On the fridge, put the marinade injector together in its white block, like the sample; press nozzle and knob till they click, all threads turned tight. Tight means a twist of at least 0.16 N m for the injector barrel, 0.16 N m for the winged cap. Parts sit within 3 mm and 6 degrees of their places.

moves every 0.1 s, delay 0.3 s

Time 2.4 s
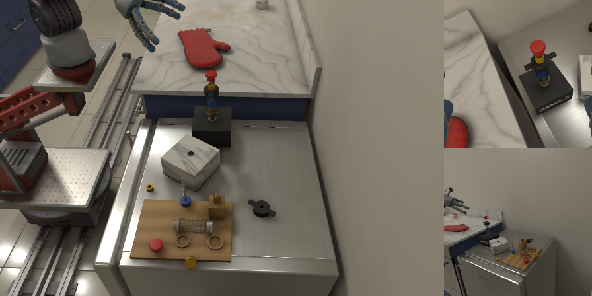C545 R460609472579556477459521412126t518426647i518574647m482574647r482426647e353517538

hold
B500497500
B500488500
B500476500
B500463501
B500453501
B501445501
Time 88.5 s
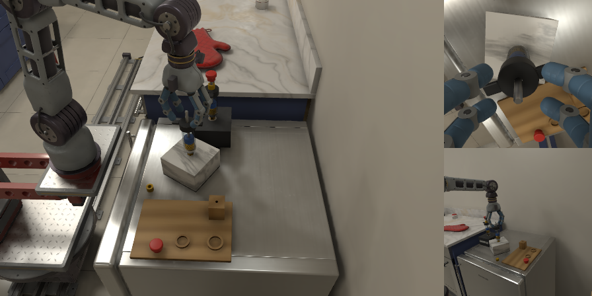C545 R475639415500600499594500465042t519471646i518529646m482529646r482471646e388574450

R500500500501442500500
R500500500500441500500
R500500500500441500500
R500500500500442500500
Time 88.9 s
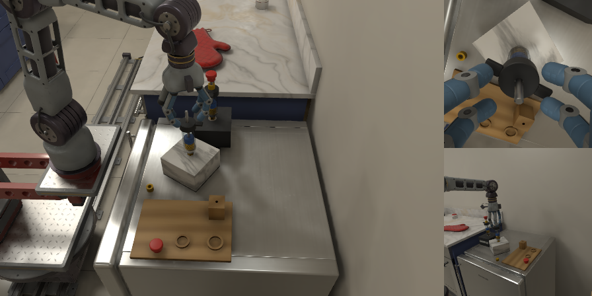C545 R475639414500600500588501547042t519471646i518529646m482529646r482471646e388574450

R500500500500442501500
R500502500500445501500
R500511500500465500500
R500519500500487500500
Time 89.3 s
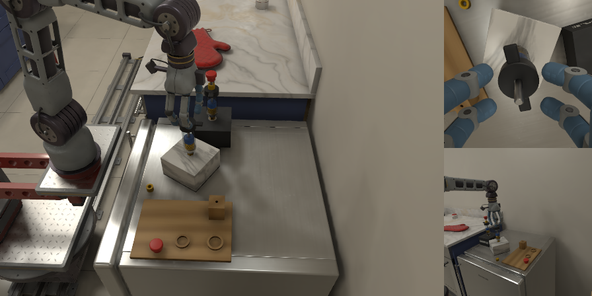C545 R475639415500600500522500598042t519471646i518529646m482529646r482471646e388574450

R500515500
hold
hold
hold
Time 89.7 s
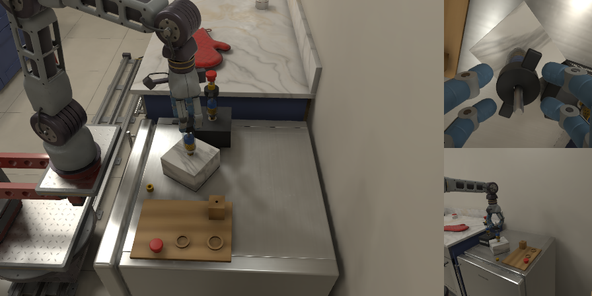C545 R475644414499600500470500595042t519471646i518529646m482529646r482471646e388574449

Rt500502500i500497500m500497500r500503500
Rt500506500i500494500m500494500r500506500
Rt500509500i500491500m500491500r500509500
Rt500504500i500496500m500496500r500504500
Rt500504500i500500501m500496500r500501500
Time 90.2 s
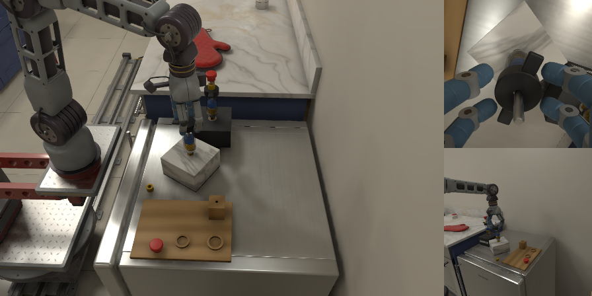C545 R475645415499600500470500595040t519472646i518528646m482528646r482472646e388574449

Rt500505498i500490497m500491497r500510497
Rt500520492i500470487m500471487r500530487
Rt500531484i500455473m500456473r500545473
R500500500500512500500t500531483i500456473m500457473r500545472
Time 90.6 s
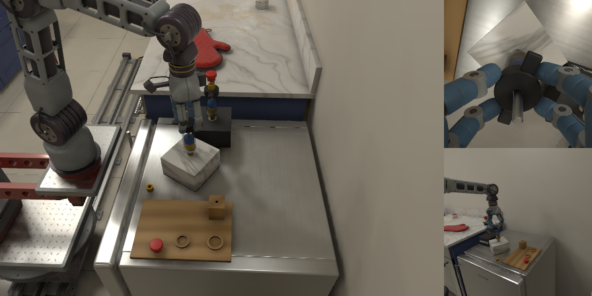C545 R475645415499600500470500595029t519479646i518524647m482522646r482476646e388574449

R500500500500535500500t499527486i500462478m500462478r500540477
R500499500500552500500t499520491i500470485m500469485r500532485
R500499500500558500500t498516493i500474488m500474488r500527488
R500499500500559500500t498518492i500472487m500472487r500529486
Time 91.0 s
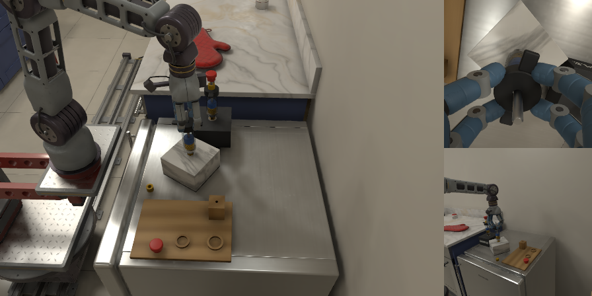C545 R475645415499600500483500599021t520482645i518519645m482519645r482480645e388574449

R499500499500559500500t499520491i500469485m500469485r500532484
R499500499500558500500t499522490i500468484m500468484r500533483
R499500500501558500500
R500500500501559500500t499521491m500469485r500532484
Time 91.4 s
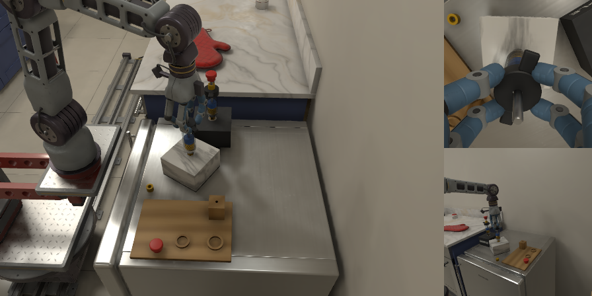C545 R476645415500600500562500578022t519481645i518519645m482519645r482480645e388574449

R500500500500559501500i500469485
R499499500500559501500
R499500500500558500500
R499500500500558500500t499520491i500470485m500470486r500531485
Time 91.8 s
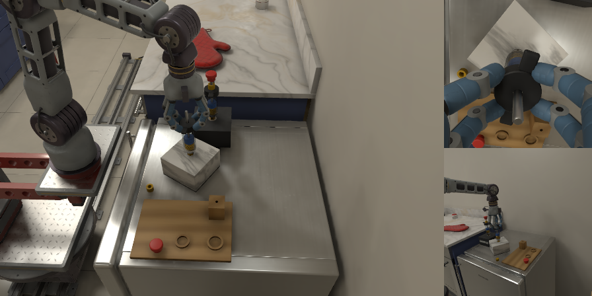C545 R476645415500600501600500505022t519482645i518519645m482519645r482480645e388574449

R499499500501559500500
R499500500501559500500t499519491i500471486m500471486r500530486
R499500500500559500500
R499499500500559500500
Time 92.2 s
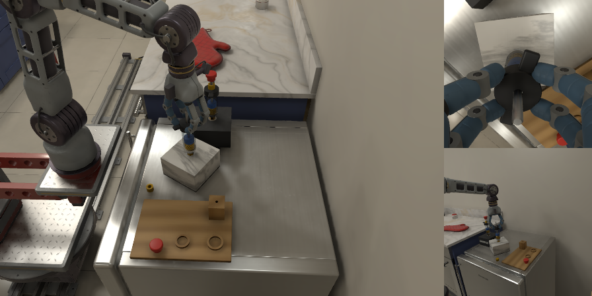C545 R476645415501600501569500428022t519482645i518519645m482519645r482480645e388574449

R499500500500558500500
R500500500501558500500
R500499500501559500500
R500499500500559500500
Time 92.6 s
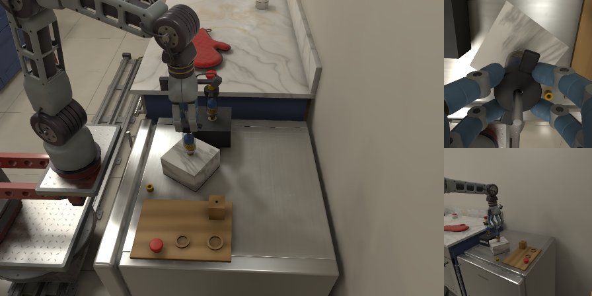C545 R475645414501600500491500400022t519481645i518519646m482519645r482480645e387574450

R500500500500558500500
R500500500500558500500
R500499500500559500500
R500499500500546500500
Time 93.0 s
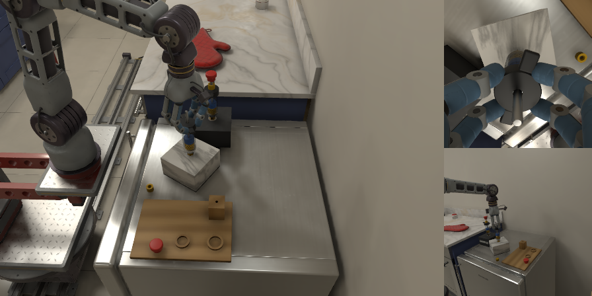C545 R475645414501600500419500442022t519481645i518519646m482519645r482480645e388574450

R500499500500523500500
Rt499517493i501474489m501474489r501527488
Rt499513495i501480492m501480493r501521492
Ri501480492m501480493r501521492
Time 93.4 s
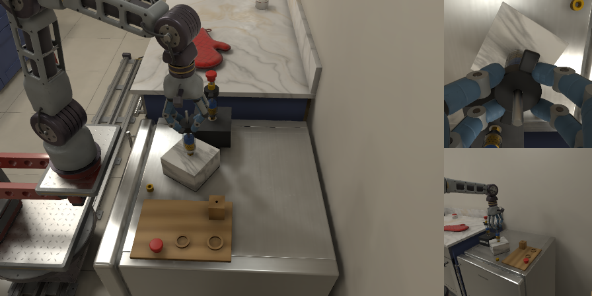C545 R475645414500600500400500509022t519481645i518519646m482519645r482480645e388574450

Ri501480492m501480493r501521492
Rt499513495i501481492m501480492r501521491
Ri501481492m501481492r501520492
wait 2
R499498500t500506498i501490497m501490497r501510497
Rt500501500i500499500m500500501r500501500
R500498500500501500500t500499500i500501500m500501500r500500499
Rr500500499
Rt500500499i500501499m500500499
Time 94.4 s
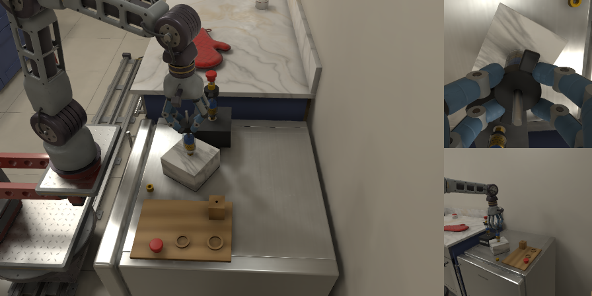C545 R475645414500600500401500511023t519481646i518520646m482519646r482479646e388574450

Rt500499500m500501500r500499500
Rt500496500i500505500m500505500r500496500
R500498500t499492500i500507500m500508500r500494500
R500492500t499494500m500506500r500494500
R499486500500496500500t499497501i500503501r500497501
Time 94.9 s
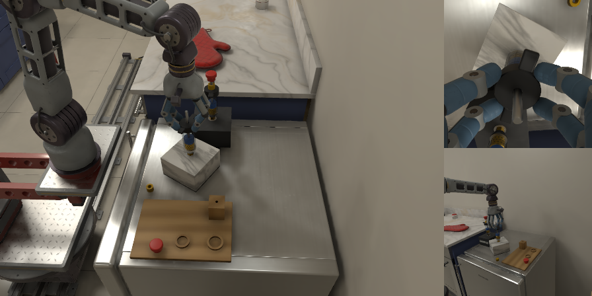C545 R475645414500600500401500512029t519478646i518523646m482522646r482477646e388574449

R499487500500475500500
R500492500500453500500
R501497500500443500500
R500500500500441500500
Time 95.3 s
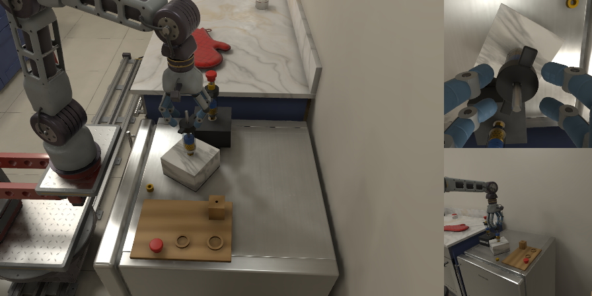C545 R475641414500600500400500506042t518471646i518529646m482529646r482471647e387574450

R500500500500440500500
R500500500500440500500
R500500500500440500500
R500500500499440500500
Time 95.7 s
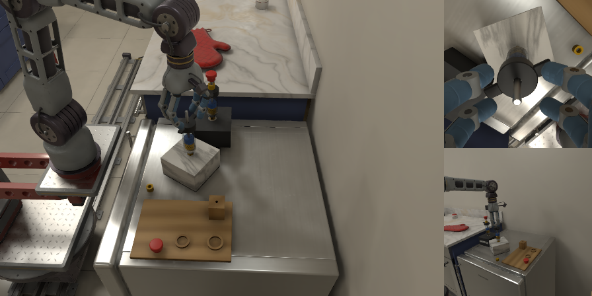C545 R475640414500600500428500430041t518471647i518529647m482529646r482471647e387574450

R500500500499440500500
R500500500500440501500
R500500500500440501500
R500500500500441500500
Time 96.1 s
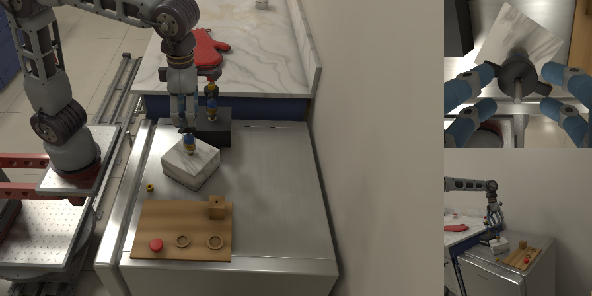C545 R475639415501600500508499400041t518471647i518529647m482529646r482471647e387574450

R500500500500441500500
R500500499500440500500
R500500500500440500500
R500500500500440500500
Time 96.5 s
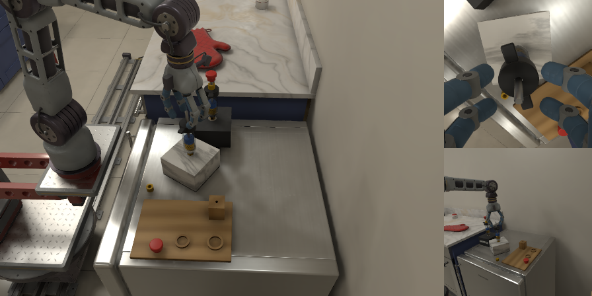C545 R475639415500600500581500441041t518471647i518529647m482529646r482471647e387574450

R500500500499440500500
R500500500499440500500
R500500500500440500500
R500500500500440501500
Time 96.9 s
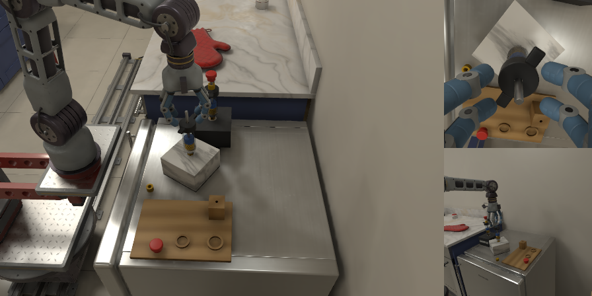C545 R475640414500600500597500525041t518471647i518529647m482529646r482471647e387574450

R500500500499440501500
R500500500499440500500
R500500500500441500500
R500500500500441500500
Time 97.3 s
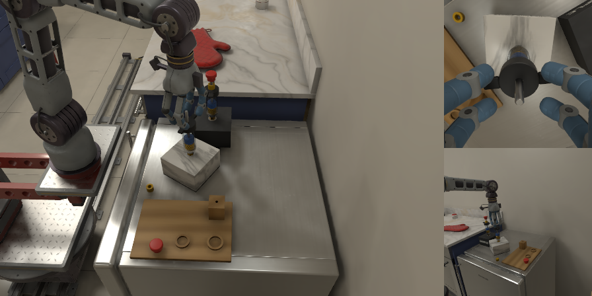C545 R475639414500600500543500590041t518471647i518529647m482529646r482471647e387574450

R500500500500440500500
R500502500500444500500
R500511500500464500500
R500519500
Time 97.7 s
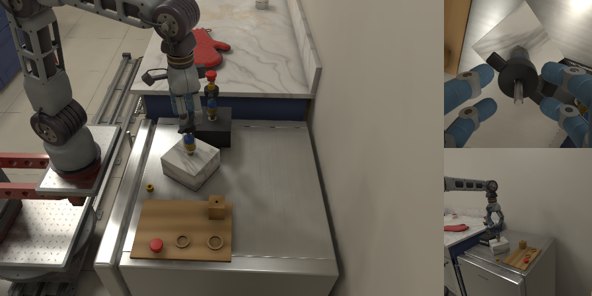C545 R475640414500600500458500591041t518471647i518529647m482529646r482471647e387574450

R500515500
R500506500499500500500
R500500500
R500499500500500500500
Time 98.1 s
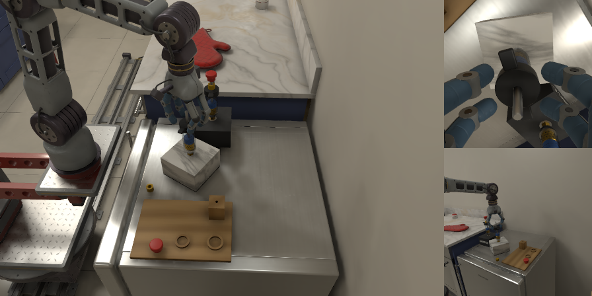C545 R475645414500600500424500565041t518471647i518529647m482529646r482471647e388574449

Rt500502500i500498500m500499501r500503500
Rt500505500i500494500m500496501r500506500
Rt500505500
Rt500505500i500494500m500495500r500506500
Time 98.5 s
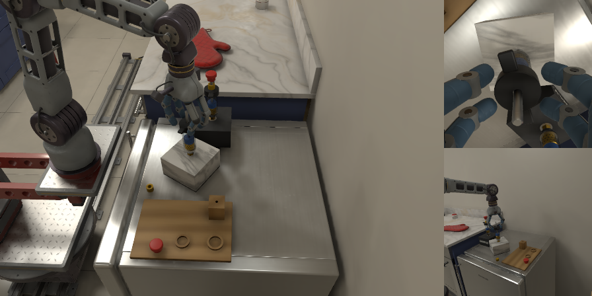C545 R475645414500600500424500565041t518472647i518529647m482529646r482471647e388574450

Rt500505500i500495500m500494500r500505500
Rt500503499i500495498m500495498r500505498
Rt500511496i500484494m500484494r500517494
Rt500517493i500475489m500475490r500526489
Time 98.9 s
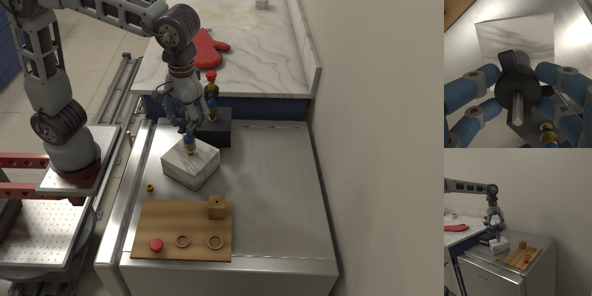C545 R475645414500600500424500565029t518478647i518522647m482524647r482477647e388574450

R500500500500504500500i500477491m500478491r500524490
R500500500500524500500t500513495i500480492m500479492
R500499500500545500500t500511496i500483494m500481493r500521492
R500499500500555500500t500510496i500484494m500483494r500520493
R500500500500557500500m500482493r500520492
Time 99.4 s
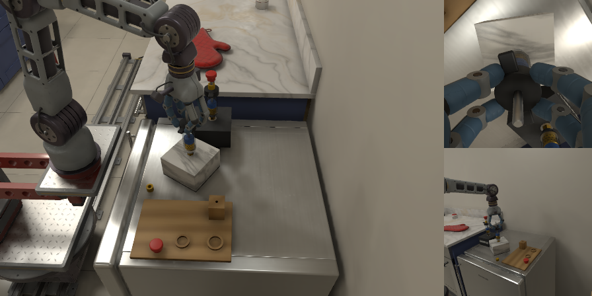C545 R475645414500600500426500567021t519481646i518518645m482520646r482479646e388574449

R500500500500558501500t499512495i500481492m500480492r500522491
R500499500500558501500t499513494i500479491m500478491r500524490
R500499500500558500500t499514494m500477490r500525489
R500500499500558500500i500478491
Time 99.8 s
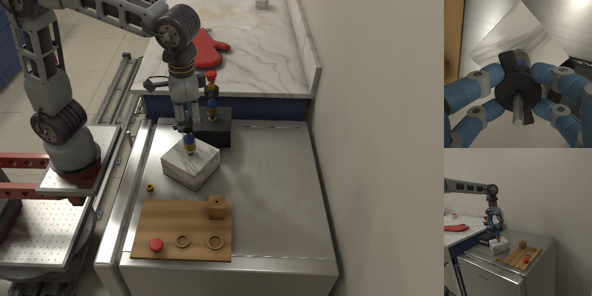C545 R475645414500600500489500599021t519481646i518519646m482521646r482479646e388574450

R500499499500558500500i500478490m500476490
R500499499500558500500
R500499499500559500500
R500499499500559501500
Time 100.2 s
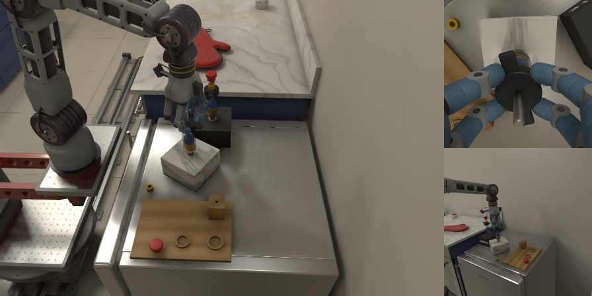C545 R475645415499600500567500574021t519482645i518518646m482521646r482480646e388574449

R500499499500558501500
R500499499500558500500
R499499499500558500500
R499499499500558500500
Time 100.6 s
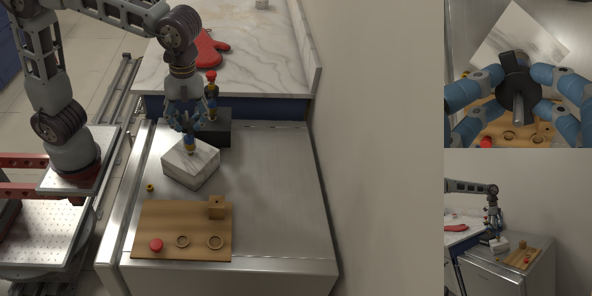C545 R475645415499600501600501498020t519482645i518518646m482521646r482480646e389574449

R499499499500558500500
R499499499500558500500t500514494i501477490r501526489
R498499499500558501500
R498499499500556501500
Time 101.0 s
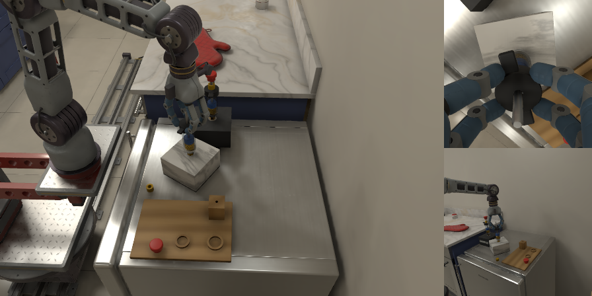C545 R476645415500600501565501424020t519482645i518518645m482521646r482480646e389574449

R499499499500544500500
R499499500500530500500
R499499500500523500500t499514494i501478490m501476490r501525489
R499499500500522500500
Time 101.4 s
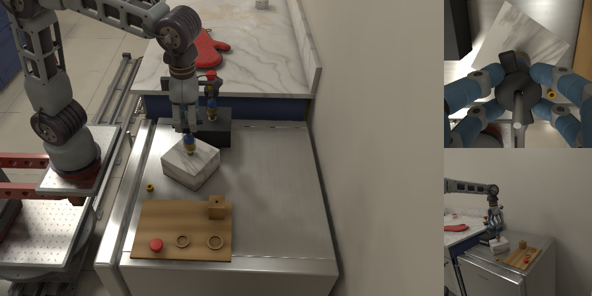C545 R476646414500600501488501401020t519482645i518518645m482520646r482480646e388574449

R499499500500522500500
R499499500500522500500
R499499500500521500500
R499499500500521500500i501478491m501476490r501526489
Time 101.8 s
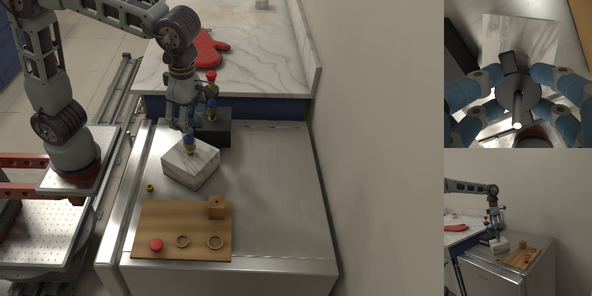C545 R476646414501600501450501413020t519482645i518518645m482520646r482480646e388574449

R499499500500522500500
R499499500500521501500
R499499500500516501500
R500500500500499500500t499515494i501478491m501475490r501526489
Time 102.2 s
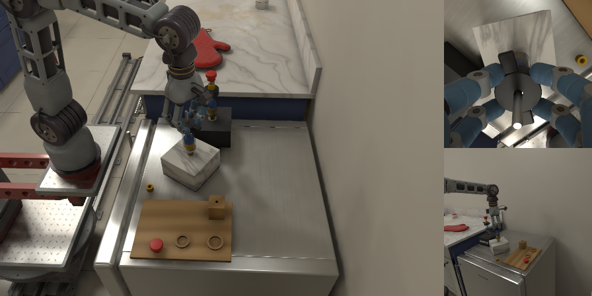C545 R476646414501600501426501433020t519482645i518518645m482520646r482480646e388574449

Ri501478491m501475490r501526489
Ri501478490m501476490r501526489
Ri501477490m501475489r501526488
Ri501478490m501475489r501526488
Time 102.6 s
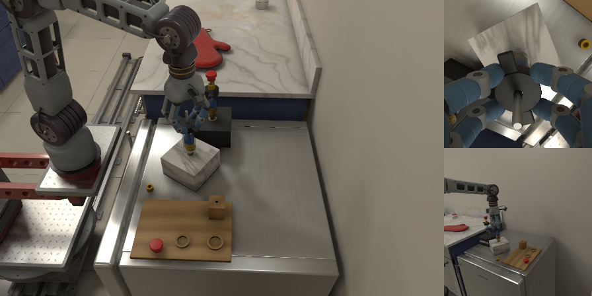C545 R476646414500600501415501447020t519482645i518518645m482520646r482480646e388574449

Rt499513495i501479492m501477491r501524490
R500500500500497500500t499509497i501486495m501484494r501518493
R500500500500492500500i501486495m501484494r501518493
R500500500500492500500t499509497i501486495m501484494r501518493
Ri502486495m502484494r501518493
Ri502486495m502484495r502518494
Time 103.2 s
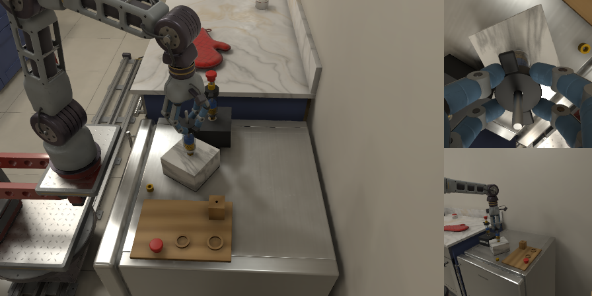C545 R476646414500600501418501443021t519482645i518518646m482520646r482479646e388574449

Ri502486495m502484495r502518494
Ri502486495m502484495r502518494
Rt500509497i502487495m502484494r502518493
Ri502487495m502485494r502518493
Ri502487496m502485495r502517494
R500501500t499508497i502487495m502485495r502517494
Ri502487495m502485495r502517494
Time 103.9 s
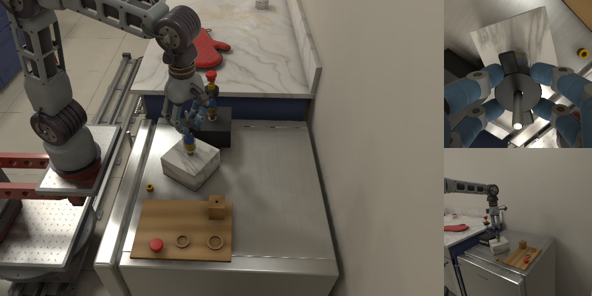C545 R476646414500600501422501438023t519480646i518520646m482521646r482478646e388574449

Rt499509497i502486495m502484495r502518494
Rt499511496i502483494m502482493r502521492
Rt500508497i501488496m501487496r501514495
R500500500t500502499i500497499m500497499r500503499
Rt500499500i500501500m500501500r500499500
hold
R500500500t500499500i500501500m500501500r500499500
Rm500501500
Rt500496500i500503500m500504500r500496500
Rt500492500i500508500m500507500r500493500
R500496500i500509500m500507500r500493500
R500483500i500505500m500503500r500497500
R499468500499499499500
R495457497498498498500
R488457493495496495500
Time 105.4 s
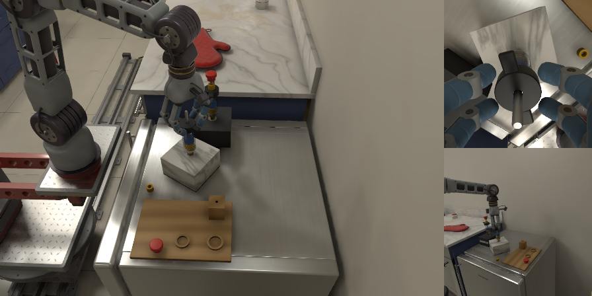C545 R476645414500600501422501438039t519472646i518527646m482528646r482471646e388574449

R475473484492494492500
R465494478490492490500
R462516477490491490500
R464532480490492491500
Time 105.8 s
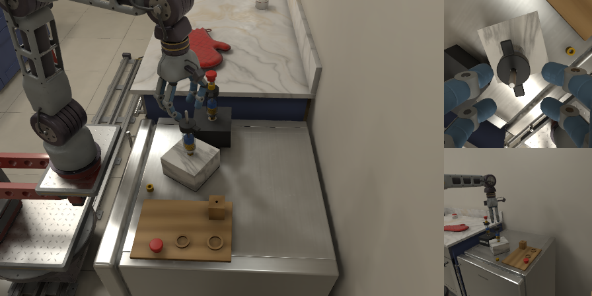C545 R473629413504600497424501435042t519471646i518529646m482529646r482471646e384573451

R469543484492494493500
R474548487494495495500
R479551490495496496500
R483552493496497496500
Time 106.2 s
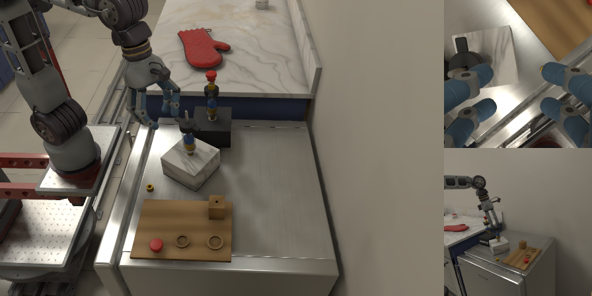C545 R459634403519597485432502426042t519471646i518529646m482529646r482471646e364572459

R487552494497498497500
R490549495497499498500
R493542497498499498500
R495532498499499499500
